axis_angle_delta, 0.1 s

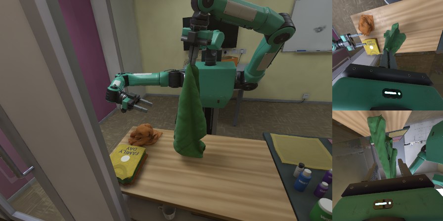R 514 -294 1086, 0 95 -30, -100 0 0, 60. L 513 -62 1319, 0 -18 -98, 35 92 -17, 4. Base. Camera 1183 34 1458, -83 -28 -48, -28 96 -7

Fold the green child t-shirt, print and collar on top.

right position: 0.0 0.0 0.0
left position: 0.0 0.0 0.0; rotation: -0.27 -0.13 0.95 0.1; gripper: 0.0
base: 0.0 0.0 0.0
